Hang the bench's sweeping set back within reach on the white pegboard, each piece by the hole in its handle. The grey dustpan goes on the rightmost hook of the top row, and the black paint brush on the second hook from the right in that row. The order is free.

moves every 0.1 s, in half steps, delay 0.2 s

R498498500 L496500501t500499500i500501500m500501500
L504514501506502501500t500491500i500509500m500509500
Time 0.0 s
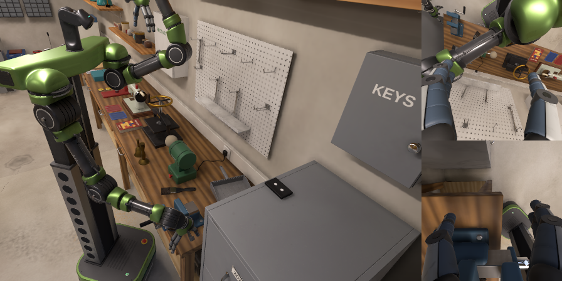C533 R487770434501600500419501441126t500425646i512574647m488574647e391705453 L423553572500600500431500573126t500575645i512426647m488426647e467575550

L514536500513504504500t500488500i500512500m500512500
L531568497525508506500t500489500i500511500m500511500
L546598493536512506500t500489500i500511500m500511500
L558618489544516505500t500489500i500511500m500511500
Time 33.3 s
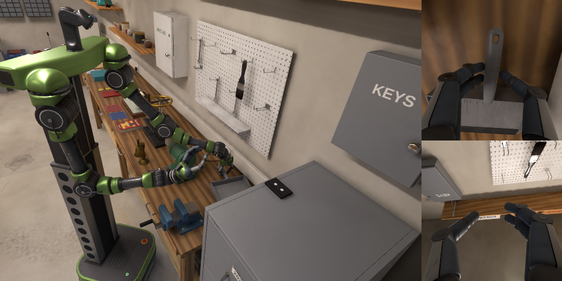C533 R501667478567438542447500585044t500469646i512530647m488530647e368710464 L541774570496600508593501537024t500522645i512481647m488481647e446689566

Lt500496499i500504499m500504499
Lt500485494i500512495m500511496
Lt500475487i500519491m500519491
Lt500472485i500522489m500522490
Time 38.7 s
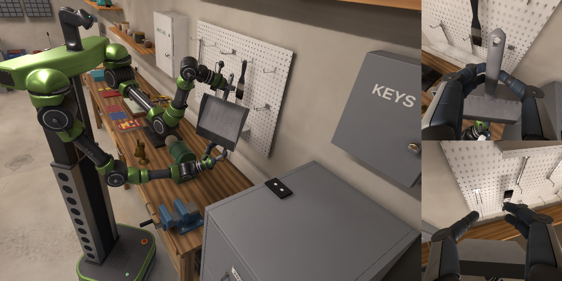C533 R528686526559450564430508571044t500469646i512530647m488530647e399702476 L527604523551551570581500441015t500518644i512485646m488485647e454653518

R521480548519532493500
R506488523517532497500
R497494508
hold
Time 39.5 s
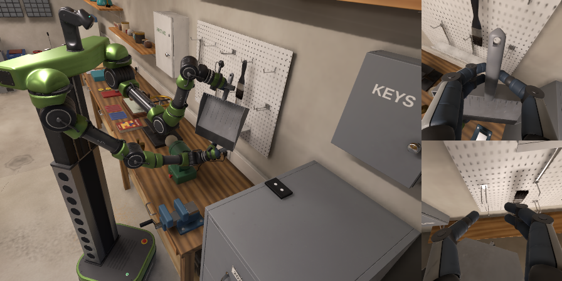C533 R536682538566438542446500584044t500469646i512530647m488530647e416687492 L527604523550551570581500441015t500518644i512485646m488485647e454653517

hold
hold
R496496499
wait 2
R496478499 L497496504
R498458500 L499496506
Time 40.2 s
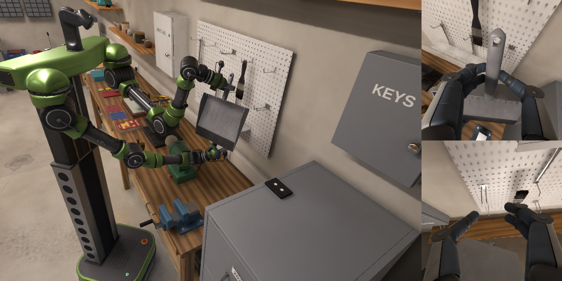C533 R536682538566439542446500584044t500469646i512530647m488530647e416687492 L527604523550551570581500441015t500518644i512485646m488485647e454653518

R500434498 L499496508498500500500i500522490m500525487
R501418496502502500500 L499496506
R490424476 L503492507
R477440456 L511488510
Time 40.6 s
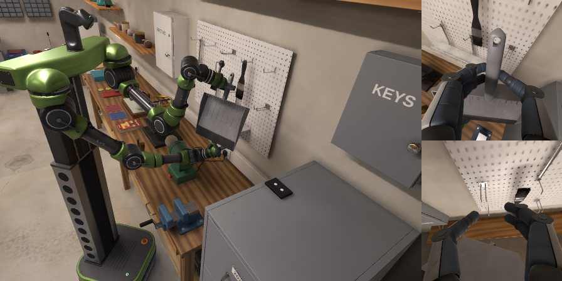C533 R536676538567439542446500584044t500469646i512530647m488530647e415688492 L527604524550551570581500441015t500518644i512485646m488485647e454653518

R464454435500500500500 L518484513
R458460424 L524482516
R456456420498500502500 L529478521
R461452419 L535474524
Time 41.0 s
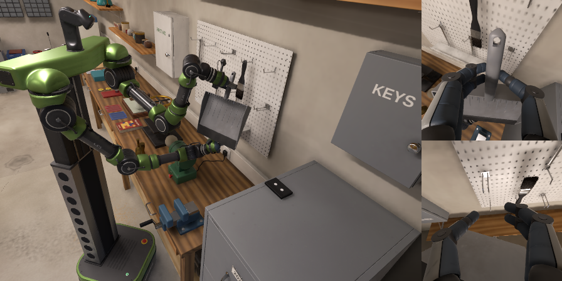C533 R534667532567439542447499585044t500469646i512530647m488530647e409693488 L530603526550552569581500441015t500518644i512485646m488485647e455651519

R464442423498500502500 L540472529
R469434428 L544470529
R474426435498500502500 L544472529
R477420440 L544472531500500498500
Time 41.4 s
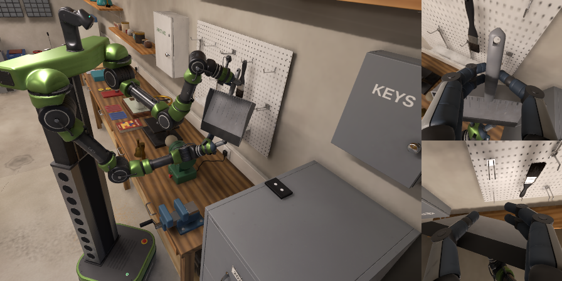C533 R528660519568440542447500585044t500469646i512530647m488530647e401700480 L536599529550552569581500442015t500518644i512485646m488485646e459648522

R482414446 L544474531
R489412454500500502500 L545472532
R496406461t500499500 L549472532
R503406470498500502500 L551474535
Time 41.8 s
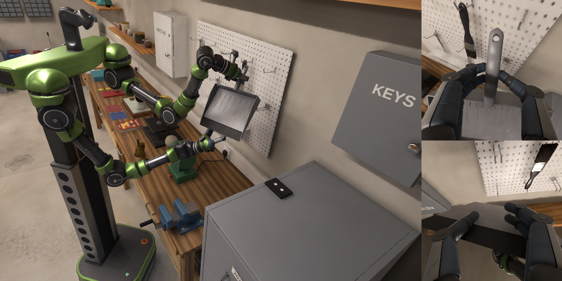C533 R526648510569441543447500585044t500469646i512530647m488530647e398702476 L543596534550552569581500442015t500518644i512485647m488485646e463642525

R511414482 L551476535
R516430490 L545480534
R513452496 L531486523
Li500523489m500523489
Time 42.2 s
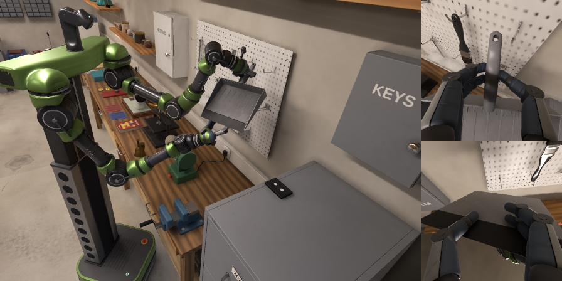C533 R527634505569442543447500585045t500468646i512530647m488531647e401701475 L551592539550552569581500442015t500518644i512485647m488485645e467637530

hold
hold
hold
hold
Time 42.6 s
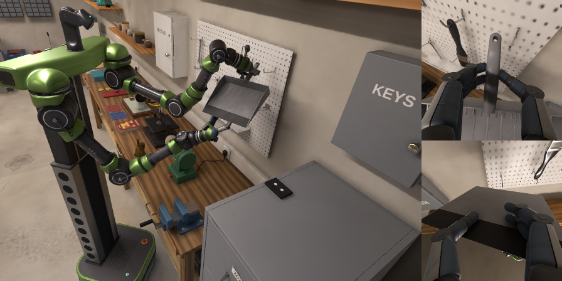C533 R529630505569442543447500585045t500468646i512530647m488531647e404699476 L555591541550552569581500442015t500518644i512485647m488485645e469634532

R508496491 L510496491
R521494483 L523494485
R532498477 L532496479
R534502477m500499499 L534500479
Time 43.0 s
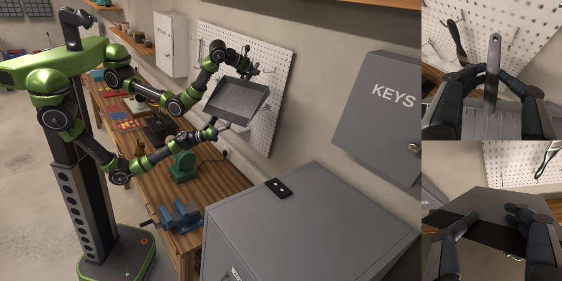C533 R529630505569442543447500585045t500468646i512530647m488531647e404699476 L555591541550552569581500442015t500518644i512485647m488485645e469634532

R525504484 L525504484
R513506492 L515506492
R504506499 L504508499
R500506502m500499500 L501508504
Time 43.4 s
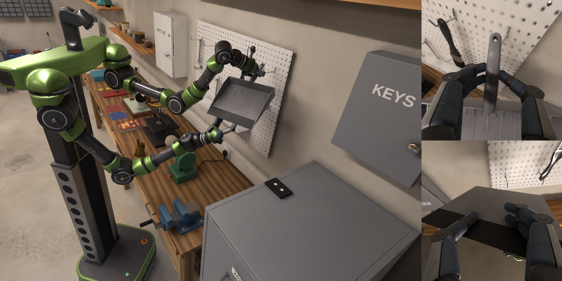C533 R534631502569442543447500585045t500468646i512530647m488531646e408697475 L561591538550552569581500442015t500518644i512485647m488485645e470630531

R500508502 L499508504
R502510502 L501510504
R502512502 L502512502
R502510502 L502512502
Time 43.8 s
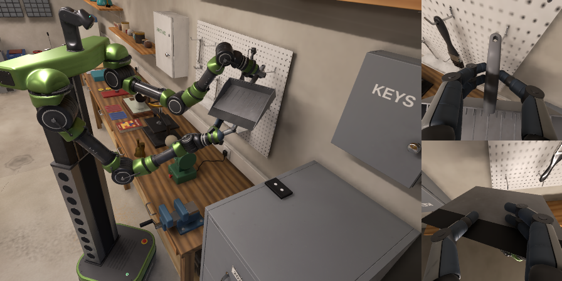C533 R535632502569442543447500585045t500468646i512530647m488531646e408697475 L561593538550552569581500442015t500518644i512485647m488485645e470631532

R500506502 Li500524488m500523490
L498502502
Rm500499501
hold
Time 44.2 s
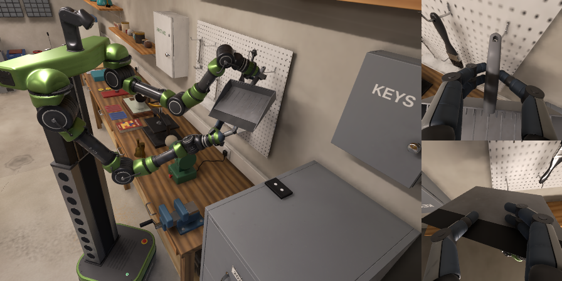C533 R536634502569442543447500585045t500468646i512530647m488531646e409697475 L562595538550552569581500442015t500518644i512485647m488485645e470632532

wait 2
R498504502 L498502502
R501512506500498502500 L500506502502502498500
R502522512 L501510504
R505528517m500500499 L501512506
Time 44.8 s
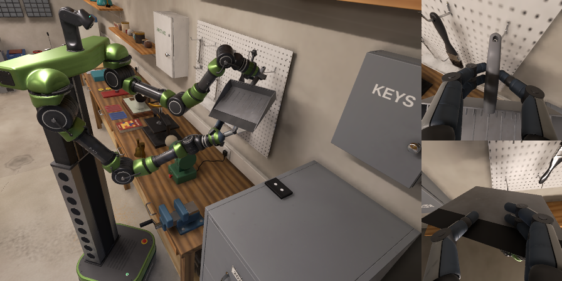C533 R536635502569442543447500585045t500468646i512530647m488530647e408697475 L562595538550552569581500442015t500518644i512485647m488485645e470632532

R505532521 L501514506505504497500
R506534523502500500500 L499512506
R508534526 L499512506505504497500
R510536528 L499510504505504497500
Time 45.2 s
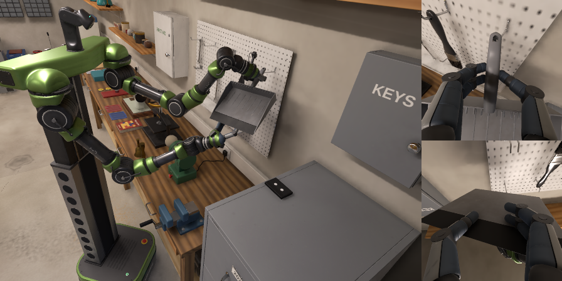C533 R537639505569443544446500584045t500468646i512530647m488530646e408696476 L563597539551551569580500441015t500518644i512485647m488485645e469634533

R511538530 L499510504505506495500
R513540534 L497510504505506495500
R516542539 L497510504507506495500
R518542539 L497512504507506495500
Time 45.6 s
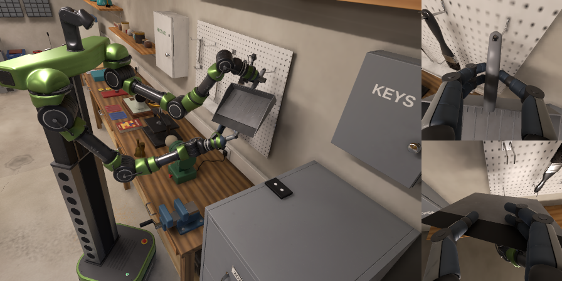C533 R540645510569443543447499585045t500468646i512530647m488530646e409696477 L564599540554548569579500439016t500518644i512485647m488485646e469638534

R523544542t500501500 L497512504507506495500
R525546547 L497512504507506493500
R528546551 L498510502507506493500
R526544549 L497510504510506491500
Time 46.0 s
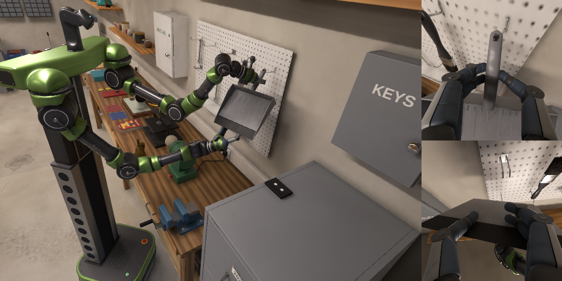C533 R543652516569443543447499584045t500468646i512530647m488530646e412693480 L565601542557544569577500436016t500518644i512485646m488485646e468643535

R514546537 L499510506511508492500
R499550520 L501512508512508490500
R478554498 L502514511514510488500
R464558482 L502514511514510486500
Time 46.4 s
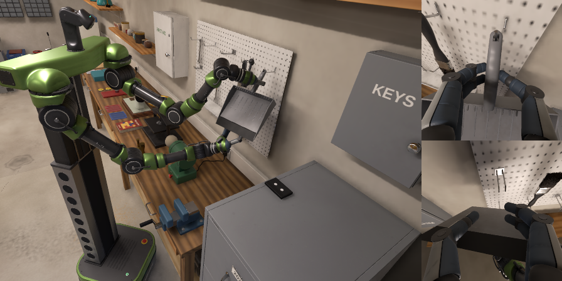C533 R548659524569443543447499584044t500469646i512530647m488530646e417689484 L566603543562538569575500433016t500518644i512485646m488485646e467648537

R456562475 L502514511514512486500
R452560470 L504512511514512486500
R452562470 L506514513512510486500
R454560470m500500501 L510514514512510488500
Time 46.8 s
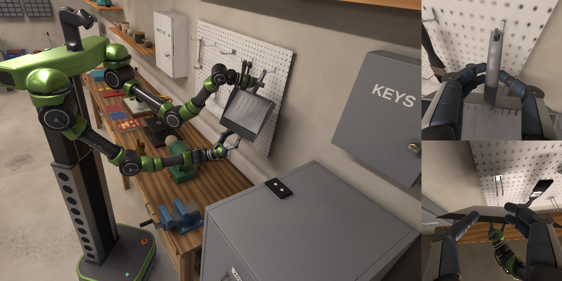C533 R543669522570443544447499584044t500469646i512530647m488530646e414691484 L566604545568527568571500429015t500518644i512485646m488485646e465655539

R459556475 L508512511510508487500
R465544478 L503508507508508491500
R474528486 L499504504
hold
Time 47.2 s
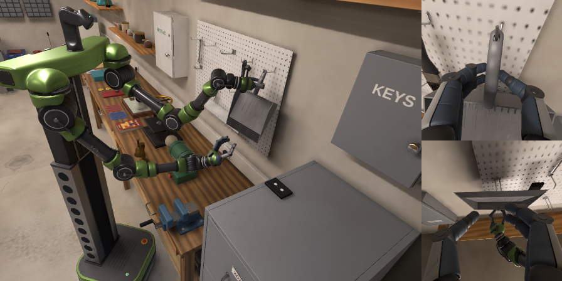C533 R537678518570443544446499584044t500469646i512530647m488531647e408696480 L568606547573518566567500426015t500518644i512485646m488485646e463661542

hold
L498502500500500500500
hold
hold
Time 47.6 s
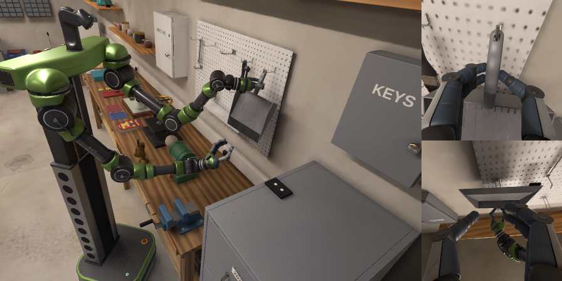C533 R534681516569443544447499584044t500469646i512530647m488530647e405698479 L569606547575515565565500424015t500518644i512485646m488485646e462663543

hold
hold
R492498497 L496500499500500500500t500486495i500513496m500512496
R487500492 L498498500t500499500i500501500m500501500
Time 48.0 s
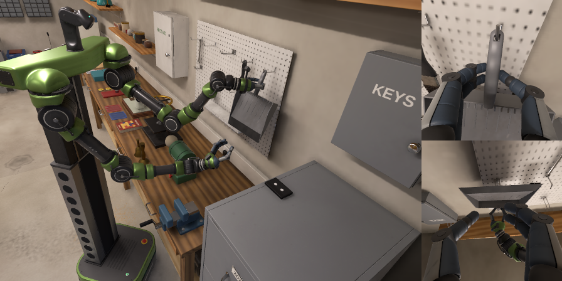C533 R534681516569443544446499584044t500469646i512530647m488530647e405698479 L569606548575515565565500424015t500518644i512485646m488485646e462663543

R478500486 Lt500501500i500499500m500499500
R471502481 L496496499500500500500t500502500i500498500m500498500
R459502475 Lt500503499i500497499m500497499
R450504470 Lt500508500i500490500m500490500
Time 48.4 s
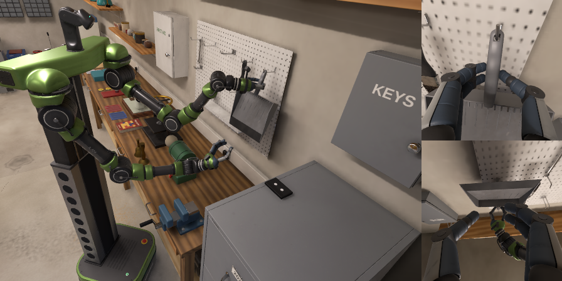C533 R533681515570443544446499584044t500469646i512530647m488530647e404699479 L569606548575515565565500424020t500520645i512483647m488483647e462663543

R445504467 Lt500517500i500482500m500483500
R441504464 L494498497t500514501m500484500
R441506464 L489498494
R443506464 L482498489
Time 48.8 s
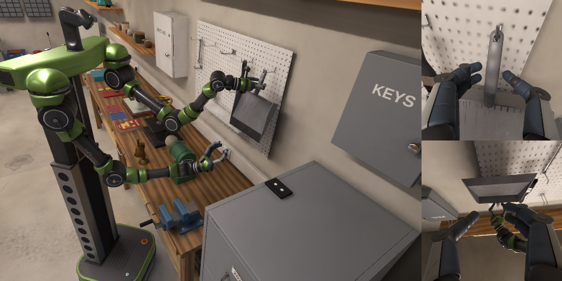C533 R526682511570443544446499584044t500469646i512530647m488530647e397703476 L569606548575515565565500424042t500531645i512472647m488472647e462663543

R450504470 L465496478
R457502475 L449496465
R470502483 L431494452
L414492441
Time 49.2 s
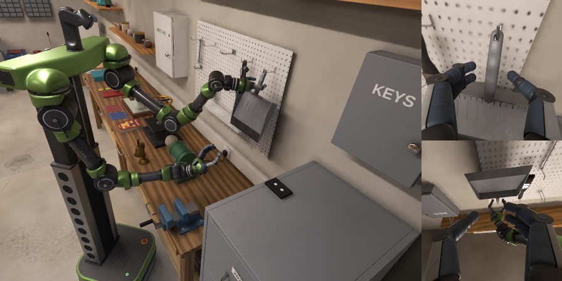C533 R518683506570443544447499584044t500469646i512530647m488530647e387706472 L566606546575514565565500424055t500536646i512465647m488464647e461664543

L403492434
R496498499 L401494433
L425494449
hold
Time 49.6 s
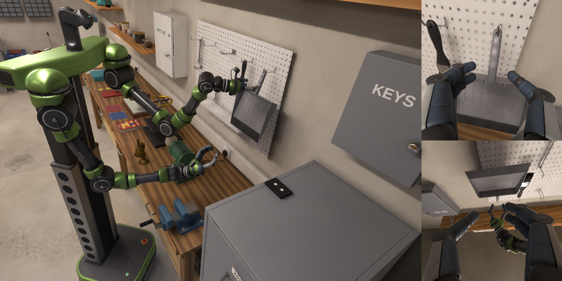C533 R515684504570443544446499584044t500469646i512530647m488530647e384707471 L554605537575514564565500424055t500537646i512465647m488464647e457667537

hold
hold
hold
hold
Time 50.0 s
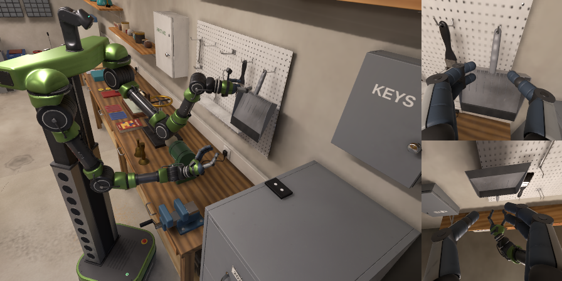C533 R515684504569443544446499584044t500469646i512530647m488530647e384707471 L547604532575514565565500424055t500537646i512465647m488464647e453669532

hold
L494498499
hold
hold
hold
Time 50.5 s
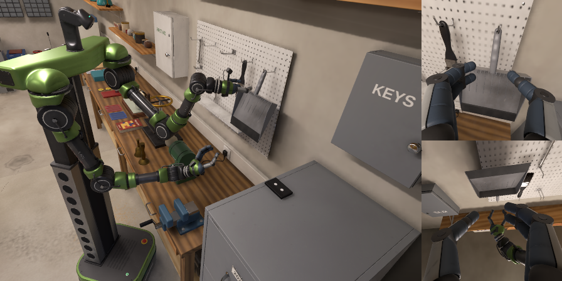C533 R515684504569443544446499584044t500469646i512530647m488530647e384707471 L547604532575514565565500424055t500537646i512465647m488464647e453669532

hold
hold
hold
hold
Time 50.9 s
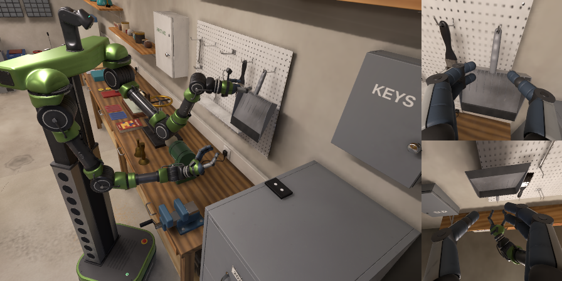C533 R515684504569443544446499584044t500469646i512530647m488530647e384707471 L546604532575514565565500424055t500537646i512465647m488464647e453669532

hold
hold
hold
hold
